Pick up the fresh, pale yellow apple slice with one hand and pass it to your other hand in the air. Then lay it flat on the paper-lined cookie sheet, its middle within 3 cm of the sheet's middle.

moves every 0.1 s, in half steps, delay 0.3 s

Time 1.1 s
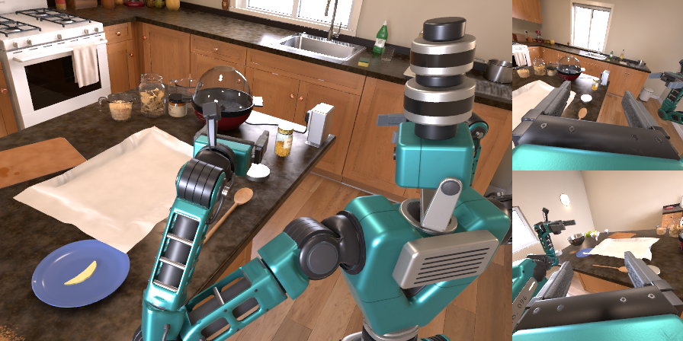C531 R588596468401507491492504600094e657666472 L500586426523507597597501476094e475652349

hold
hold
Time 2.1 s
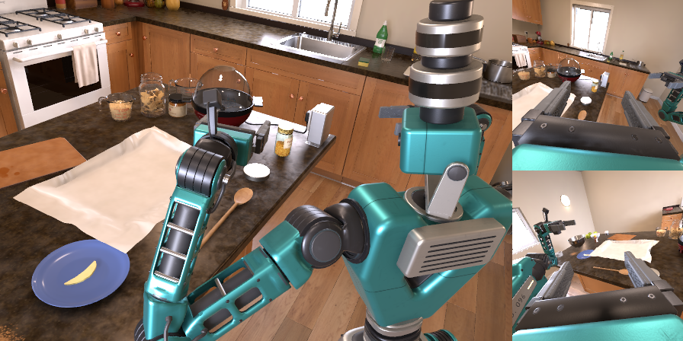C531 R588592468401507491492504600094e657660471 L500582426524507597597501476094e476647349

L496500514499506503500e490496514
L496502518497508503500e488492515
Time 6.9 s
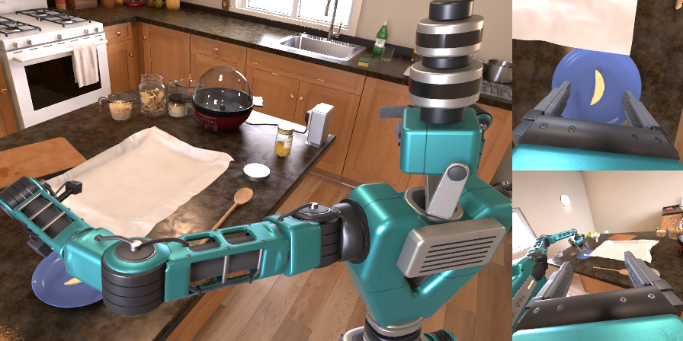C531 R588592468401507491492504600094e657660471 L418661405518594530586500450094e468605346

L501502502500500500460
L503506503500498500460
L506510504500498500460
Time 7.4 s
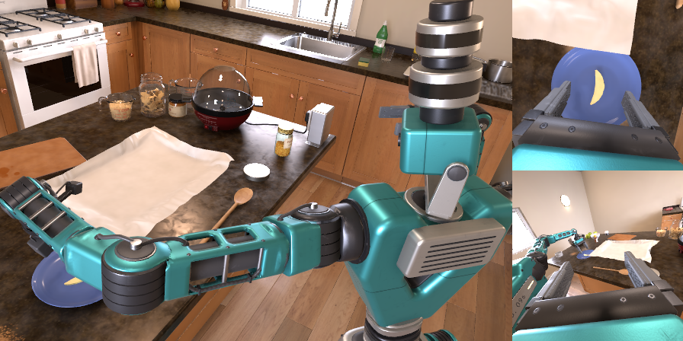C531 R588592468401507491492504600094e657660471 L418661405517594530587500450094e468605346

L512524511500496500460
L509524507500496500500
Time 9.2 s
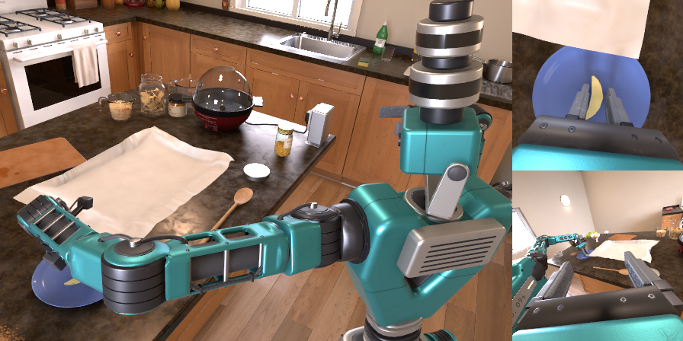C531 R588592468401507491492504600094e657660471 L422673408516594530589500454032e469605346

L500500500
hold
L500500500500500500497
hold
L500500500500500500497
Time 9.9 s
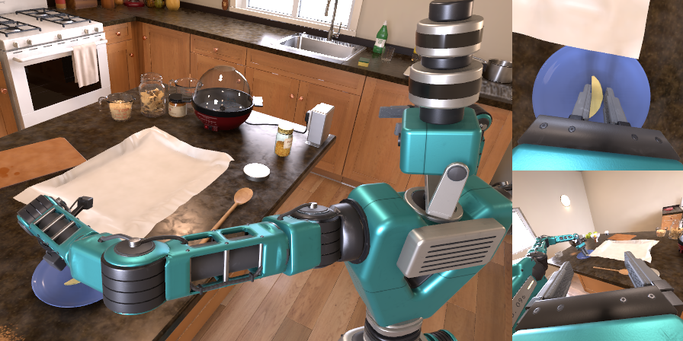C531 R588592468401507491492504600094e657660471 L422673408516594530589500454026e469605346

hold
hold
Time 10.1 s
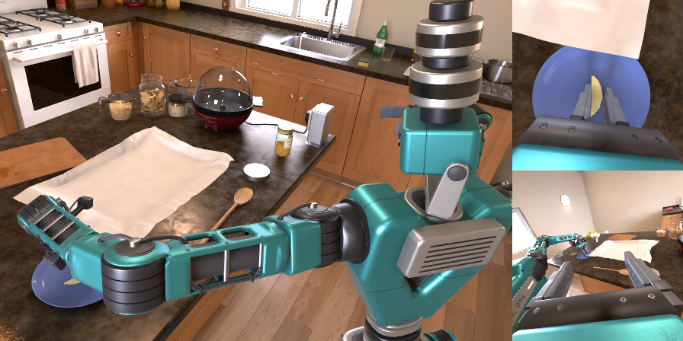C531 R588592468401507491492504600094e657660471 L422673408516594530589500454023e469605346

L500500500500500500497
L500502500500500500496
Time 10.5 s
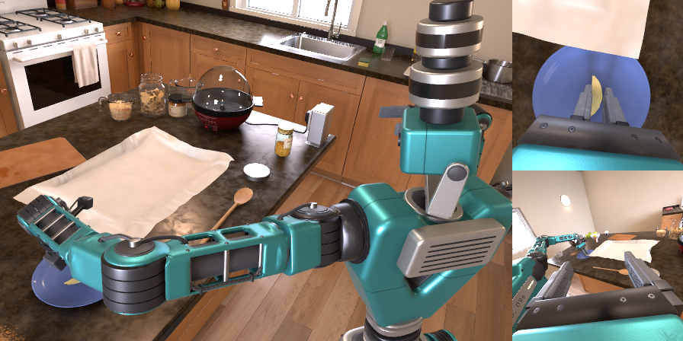C531 R588592468401507491492504600094e657660471 L422673408516594530589500454023e469605346

L500492500
L500478500
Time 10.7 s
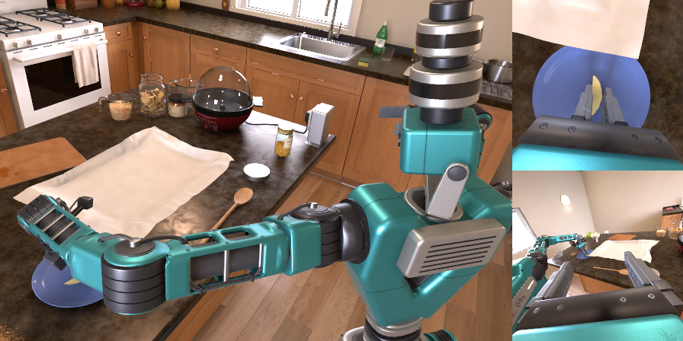C531 R588592468401507491492504600094e657660471 L422672408516594530589500454021e469605346

L503456503e504502492
L510438509500502500500
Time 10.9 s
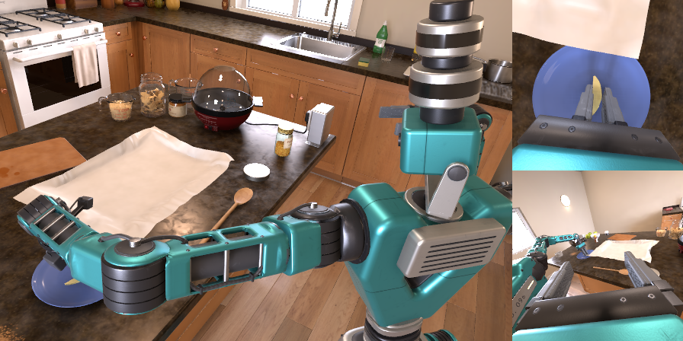C531 R588592468401507491492504600094e657660471 L422672408516594530589500454020e469605346

L531434527500508500500
L555440549500514500500
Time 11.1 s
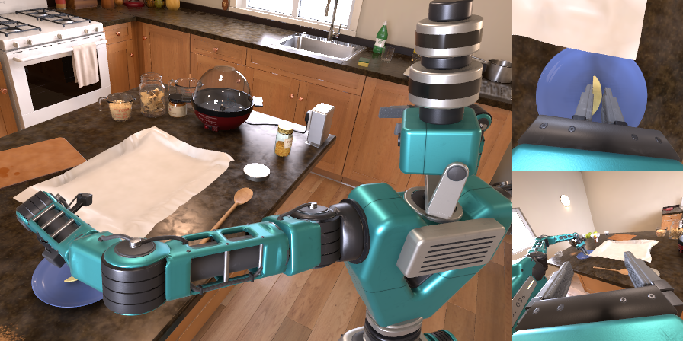C531 R588592468401507491492504600094e657660471 L422669408516594530589500454020e469604345

L570454562500520500500
L575466569500522500500
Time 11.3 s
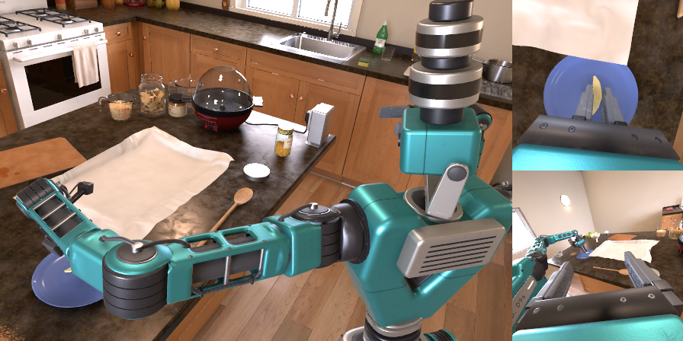C531 R588592468401507491492504600094e657660471 L423662409516594530588500452020e469605344

L578480572500522500500
L580492572499522498500
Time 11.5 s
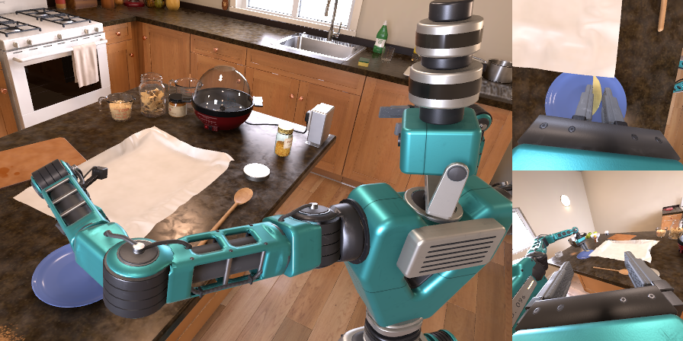C531 R588592468401507491492504600094e657660471 L430656416518594529585500447020e469604344

L582498571501522497500
L581498573502522499500
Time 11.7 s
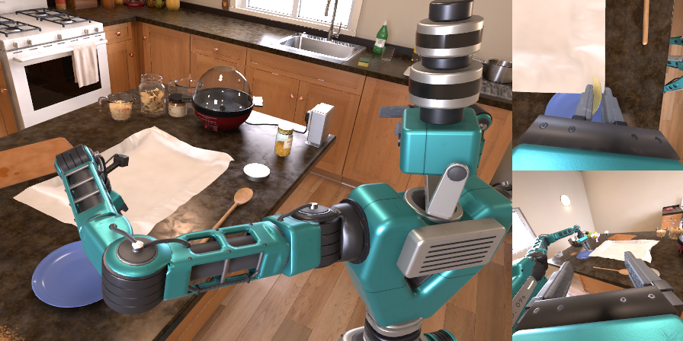C531 R588592468401507491492504600094e657660471 L439652423520594527580501440020e468604346

L581500573500522500500
L581500573500522500500
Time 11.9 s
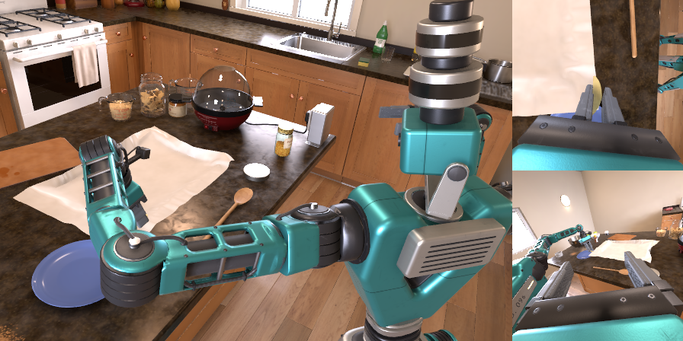C531 R588592468401507491492504600094e657660471 L448652431523594525575500434020e467605349

L580500572500522500500
L580500572502522499500
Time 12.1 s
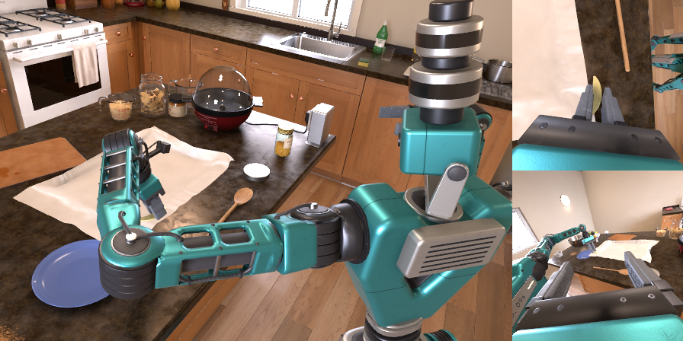C531 R588592468401507491492504600094e657660471 L457652439525594523569500427020e464607354

L582500571501522497500e487522585
L581500573499522498500e493516589
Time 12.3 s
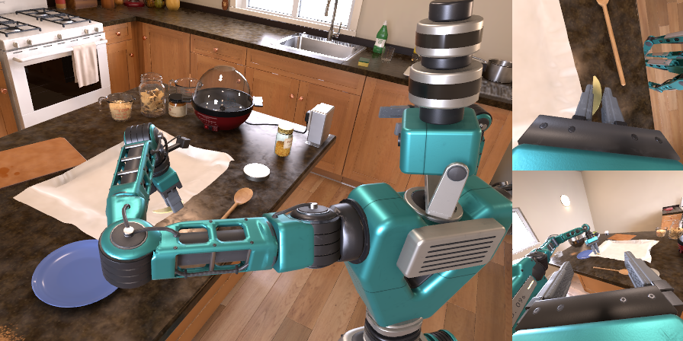C531 R588592468401507491492504600094e657660471 L466652447526594521562500422020e462610361

L581500573500522500500e500516597
L580500572500522500500e508524595
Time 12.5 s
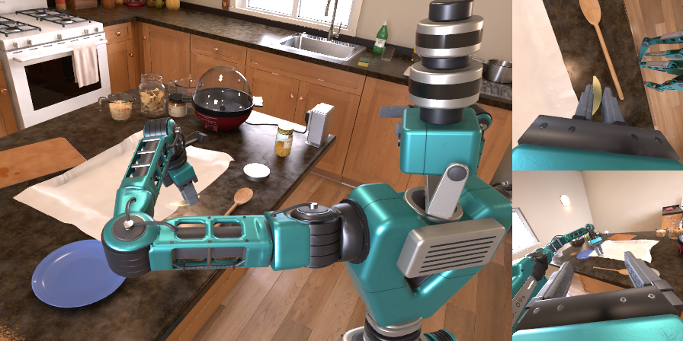C531 R588592468401507491492504600094e657660471 L475652455528594519556500417020e460614370

L580500572502522499500e515520598
L580500572502522499500e522510600
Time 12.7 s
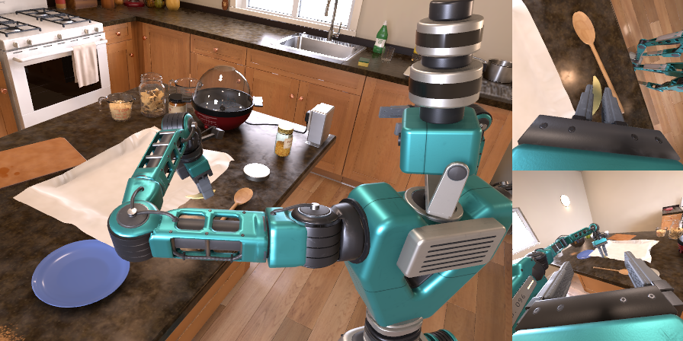C531 R588592468401507491492504600094e657660471 L483652463530594516548500412020e459616380

L580500572500522500500e530510598
L580502572500522500500
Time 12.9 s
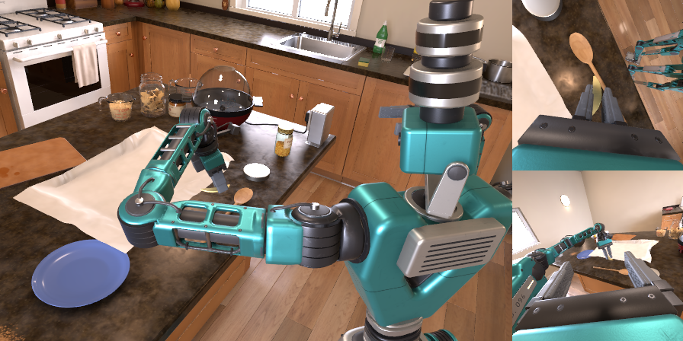C531 R588592468401507491492504600094e657660471 L492652471532594513541499409020e460618391

L579512570502520499500
L578522570502520499500
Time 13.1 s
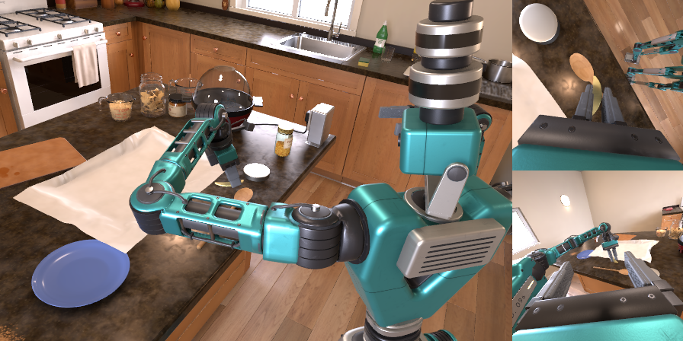C531 R588592468401507491492504600094e657660471 L501652479532594511533500405020e462619402

L574534567500520500500
L570542562500520500500
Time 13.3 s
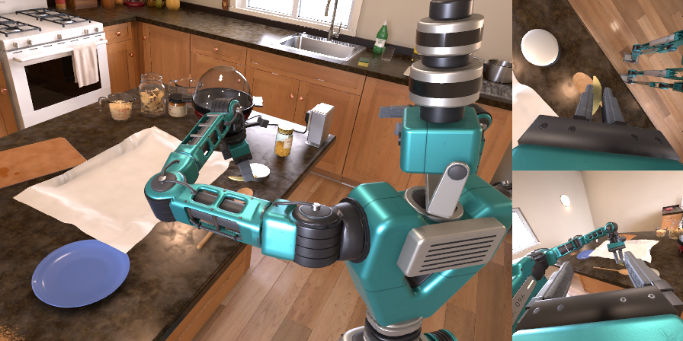C531 R588592468401507491492504600094e657660471 L510652487533594508524499403020e467620413

L559544554503516501500
L547538543503512501500
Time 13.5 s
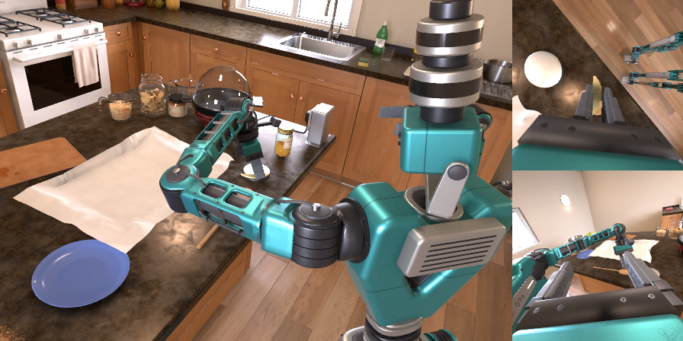C531 R588592468401507491492504600094e657660471 L519655494534594505517499401020e472622423

L531528527502508499500
L517516517502504499500
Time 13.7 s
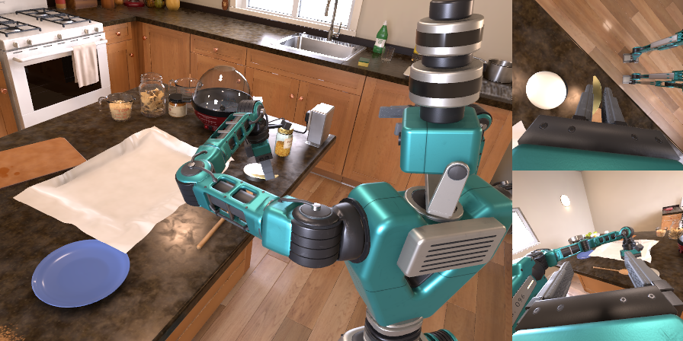C531 R588592468401507491492504600094e657660471 L526660501534594502509499400020e479623431

L507508508
hold
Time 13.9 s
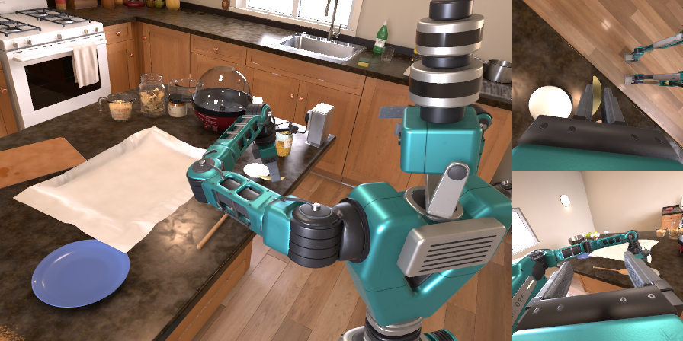C531 R588592468401507491492504600094e657660471 L531664505534594501505499400020e484624436

hold
hold
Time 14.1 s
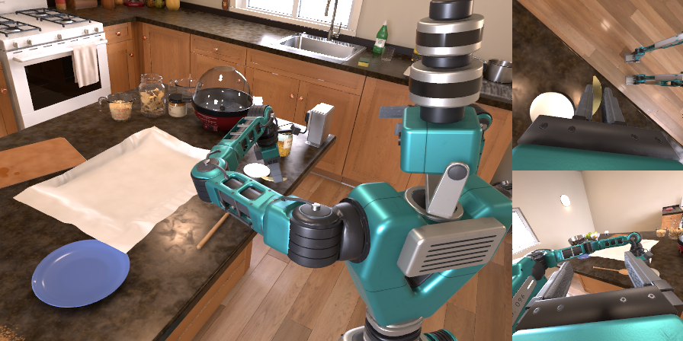C531 R588592468401507491492504600094e657660471 L532665507534594501504500400020e486625438

L498508501
L498518501
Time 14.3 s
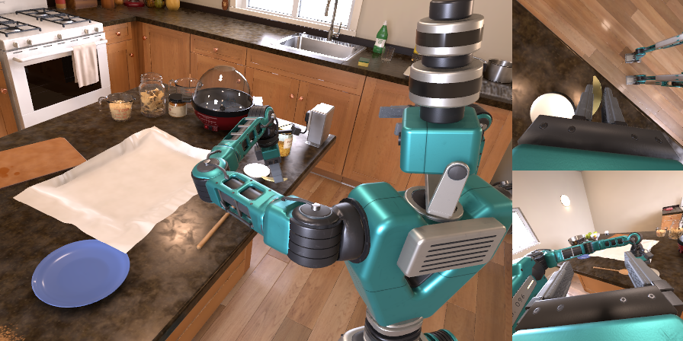C531 R588592468401507491492504600094e657660471 L532665507534594502504500400020e487625438

L498530501500498500500
L500536500500496500500
L500532500
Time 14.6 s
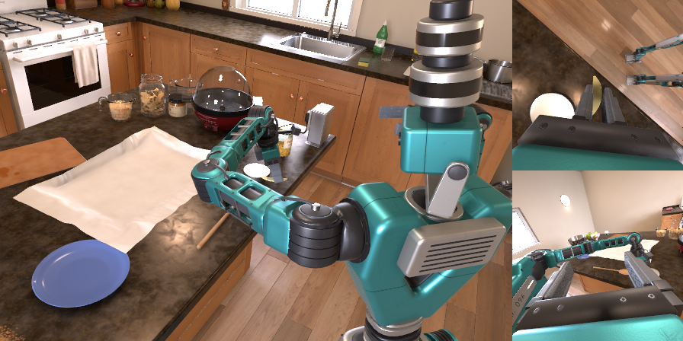C531 R588592468401507491492504600094e657660471 L532666507534594502504500400020e487626438

L500520500
L500508500
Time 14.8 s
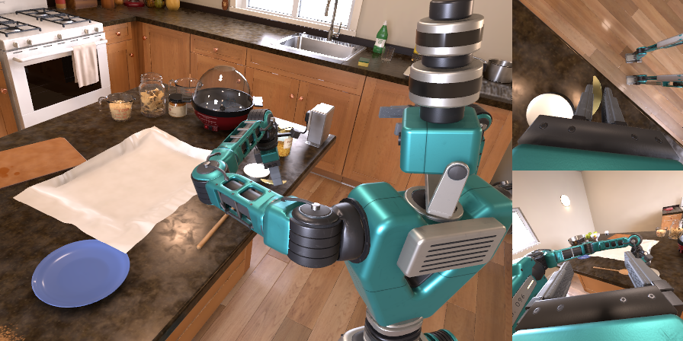C531 R588592468401507491492504600094e657660471 L532669507534594502505500400020e487627438

L500502500
hold
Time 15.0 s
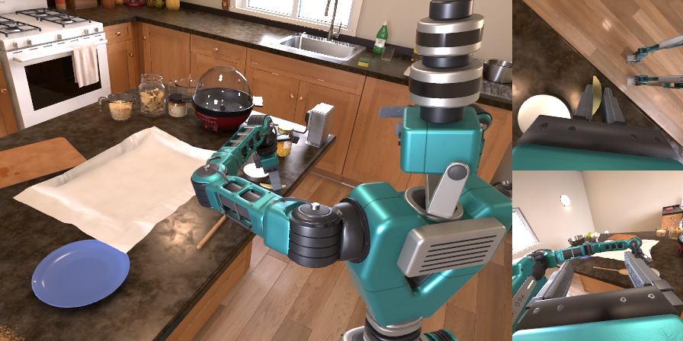C531 R588592468401507491492504600094e657660471 L532673507534594502506500400020e487629437

hold
L500500500500500500509
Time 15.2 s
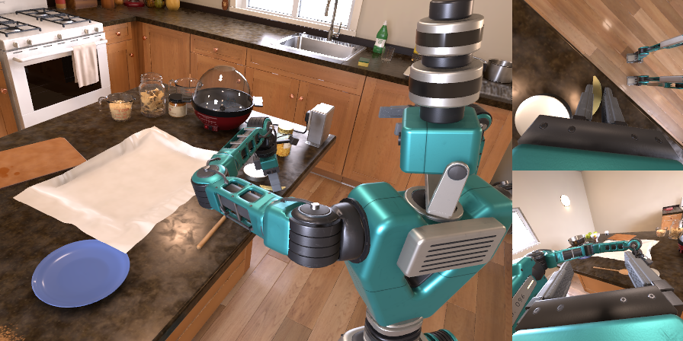C531 R588592468401507491492504600094e657660471 L532674507534594502506500400020e487629437

hold
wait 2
R498502501
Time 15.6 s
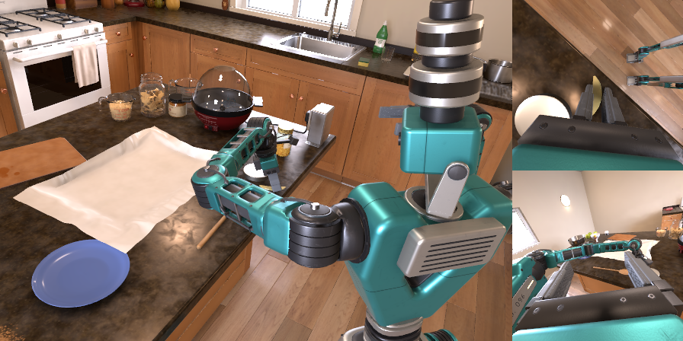C531 R588592468401507491492504600094e657660471 L532674507534594502506500400020e487629437

R491510505501500496500
R482520510500500489494 L500498500
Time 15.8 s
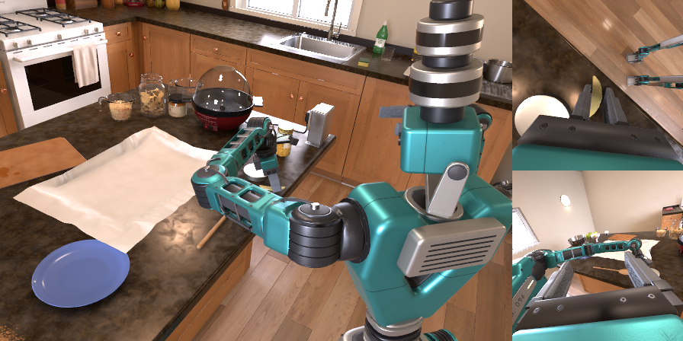C531 R588592468401507491492504600094e657660471 L532674507534594502506500400029e487629437

R472532518500502483500 L500490500
R462544524501504478486 L500478500
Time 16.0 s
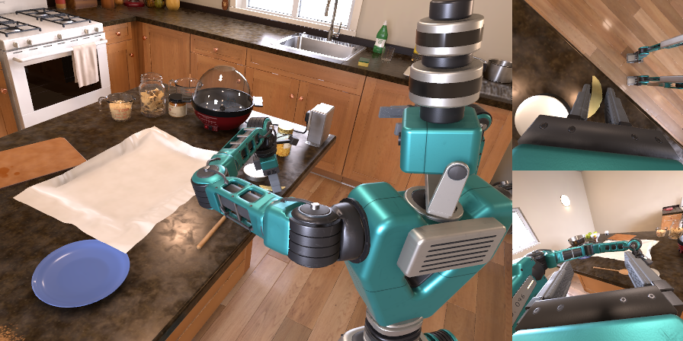C531 R587592468401507491492504600094e657660471 L532674507534594502506500400029e487629437

R449558530501504472500 L497458499501498497500
R440570536500504468491 L492440494502494495500
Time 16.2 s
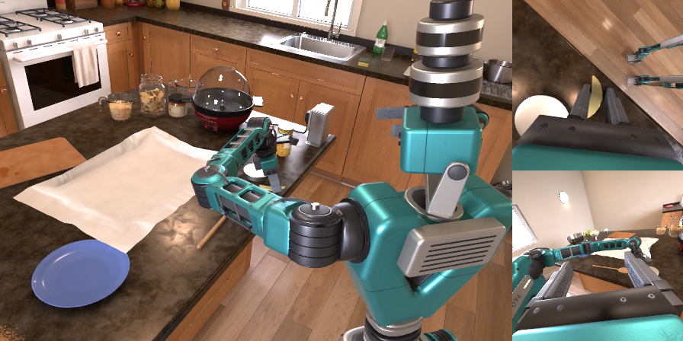C531 R586594469401511491492504600094e657660471 L532674507534594502506500400029e487629437

R437574539500504464500 L477432483504488488500
R435576540501504461493e470478523 L465432472509480482500
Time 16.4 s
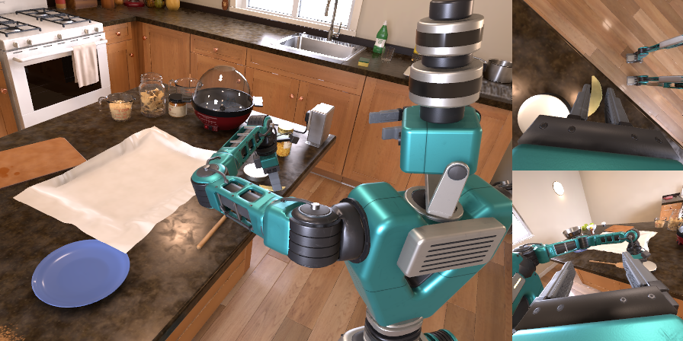C531 R581599472402519493494504600082e657659472 L532672507534594502506500400029e486628437

R435576540501504461500e461478522 L457438468511476477500
R438574541502504463493 L456446466513476476500
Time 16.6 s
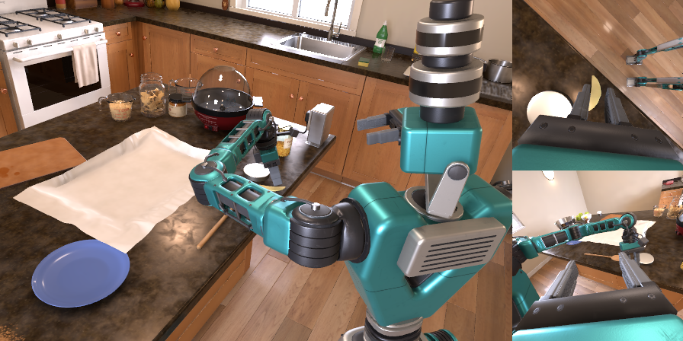C531 R575606476405530494495505600073e656657473 L531665506536593504508501400029e485626436

R438574541502504463500 L457448468513476476500
R438574541500504464492 L457448468512476475500
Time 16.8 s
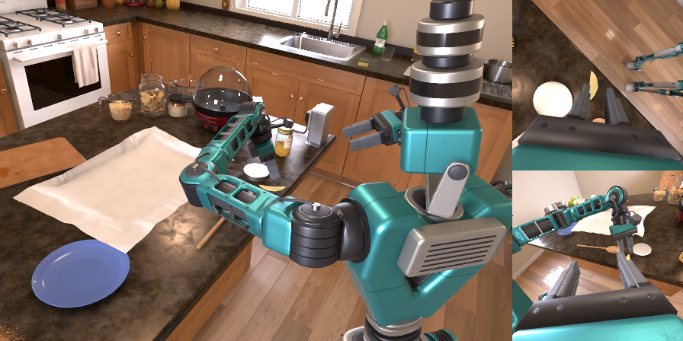C531 R568615480410544495497505600066e653655476 L528658503541591510516504401029e479625431

R438574541500504464500 L455450467510476475500
R438574541501504461493 L457450468511478477500
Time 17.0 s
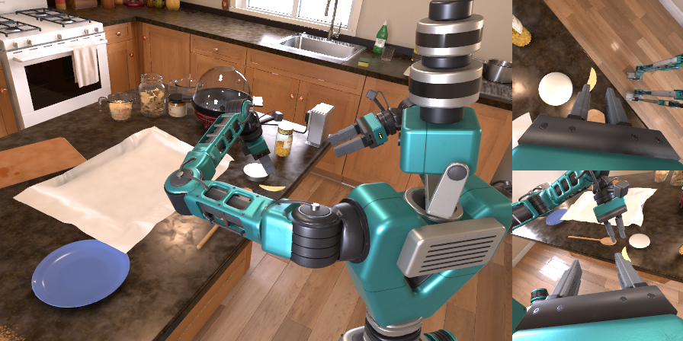C531 R561623485417556497499505600059e649652478 L523651500548586519525507403029e473625423

R440572540501506461500 L463456473510480482500
R440570540502506463493 L469464479507484485500
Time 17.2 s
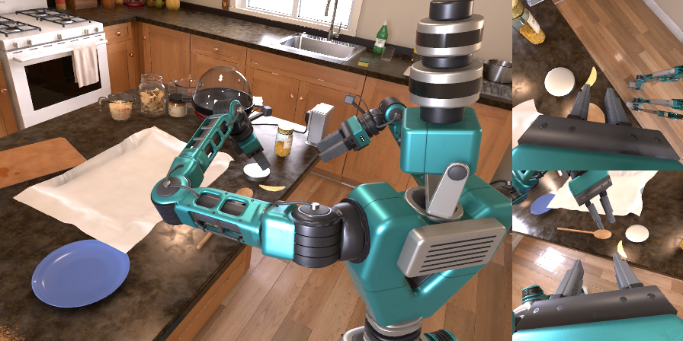C531 R554631489426567498501505600051e644649480 L518646496553580527535509407029e468625414

R440570540503504465500e418466497 L480476486504490488500
R441568538503504465496 L487486492504494492500
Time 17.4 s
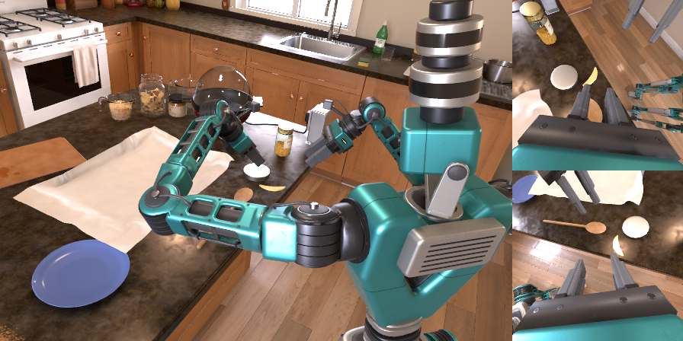C531 R547639493436577499503504600044e637645482 L513640493557574536544509411029e465625406

R449558530502504470500 L492494496
R460544525500504477500 L497498499
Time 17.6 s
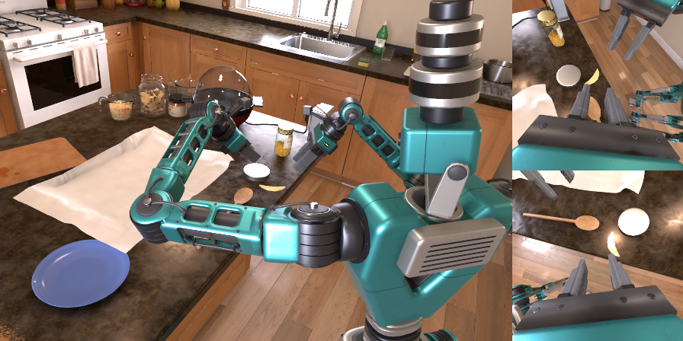C531 R541647498448585500506503600037e629641483 L510636490559569542550509414029e463624400

R471532519500502483500
R479520514502500489500
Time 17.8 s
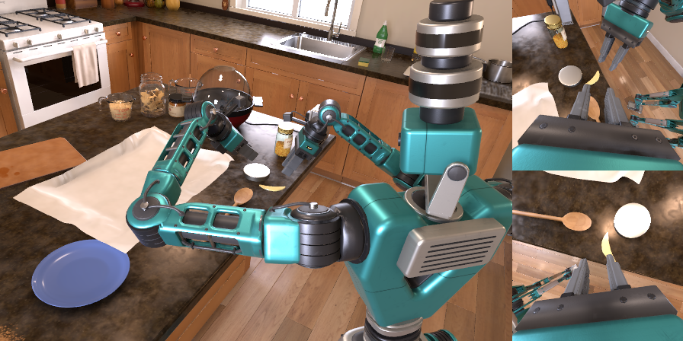C531 R534655502460592501507502600033e620637482 L508634489560567544553509416029e462624397

R487510507
R496502501500502500497
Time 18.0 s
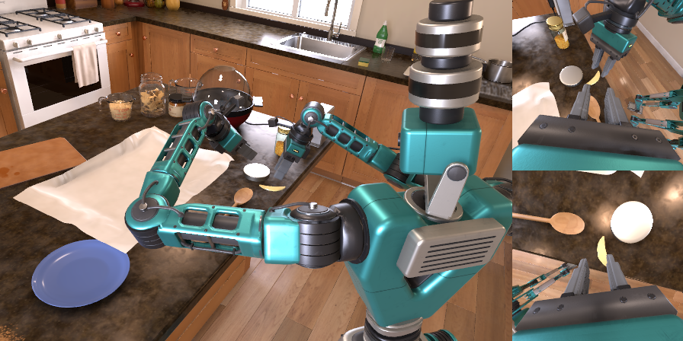C531 R530660505469595502509501600033e612633480 L508634489560566545553509416029e462624397

hold
R500500500500500500500
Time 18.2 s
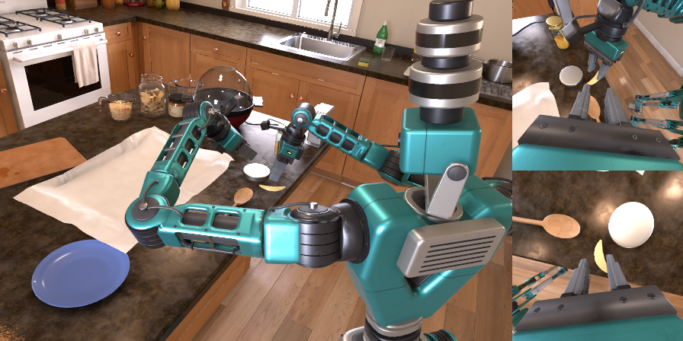C531 R528663507474597502509500600033e608630478 L508634489560566545553509416029e462624397

hold
hold
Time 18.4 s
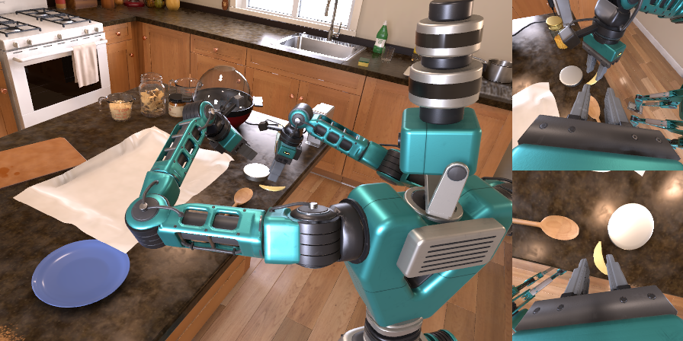C531 R527663507474597502509500600032e607630478 L508634489560566545553509416029e462624397

hold
R496506499
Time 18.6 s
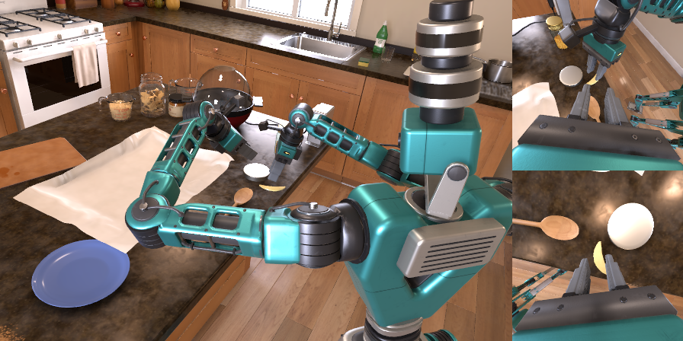C531 R527663507474597502509500600030e607630478 L508634489560566545553509416029e462624397

R490516501
R484532502500502500500
R482542502
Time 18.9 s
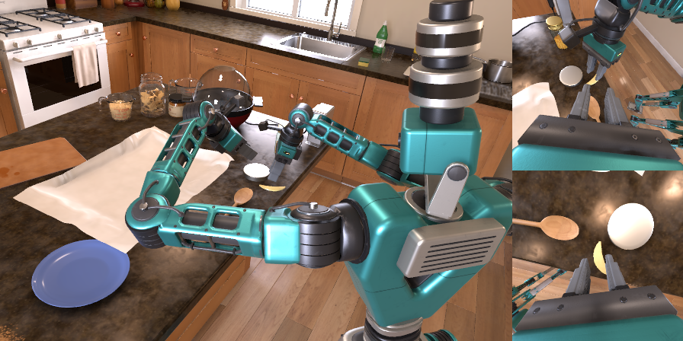C531 R527663507474597502509500600030e607630478 L508634489560566545553509416029e462624397

R487540500
R496532499
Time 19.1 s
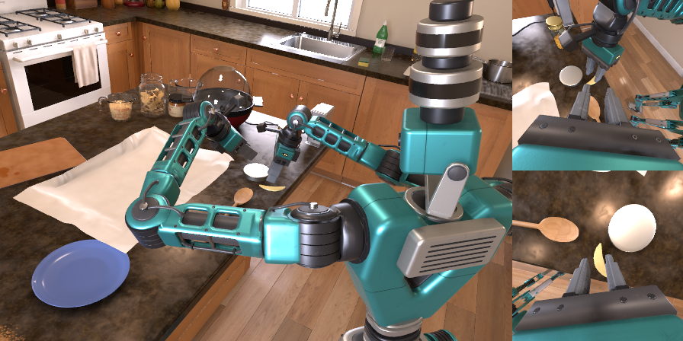C531 R526666507474597502509500600030e606630477 L508634489560566545553509416029e462624397

R498522501
R500514500
